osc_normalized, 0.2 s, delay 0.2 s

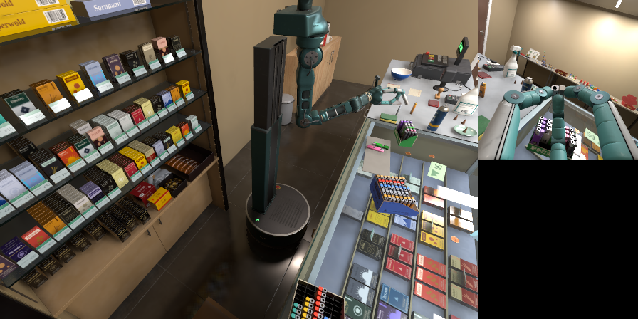R 512 266 1233, 94 34 8, 35 -93 -12, 11, tips 0 -19 151, 17 10 151, 2 -1 141. Base. Camera 386 -1114 1826, -41 62 -67, 86 51 -5

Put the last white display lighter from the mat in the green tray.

[0.029, -0.069, -0.302, 0.138, 0.193, -0.081, 1.00, 0.000, -0.031, 0.018, 0.044, 0.019, 0.031, -0.038, 0.016, 0.025, 0.000, 0.000, 0.000]
